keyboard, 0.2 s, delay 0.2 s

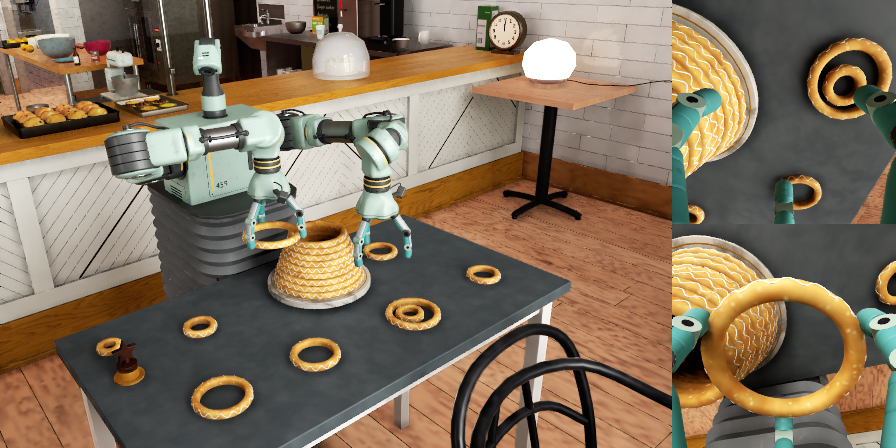R -166 575 1298, -1 100 0, -100 -1 8, 126, tips 0 -71 148, 61 35 148, -62 36 148. L 75 616 1271, -1 100 1, 98 1 -20, 116, tips 0 69 148, 55 -32 149, -56 -32 149. Base. Camera 759, -1 40 92, 100 3 0

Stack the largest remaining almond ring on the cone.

R> d33 f1 w24 x15 L> d14 f28 s10 e1 z18
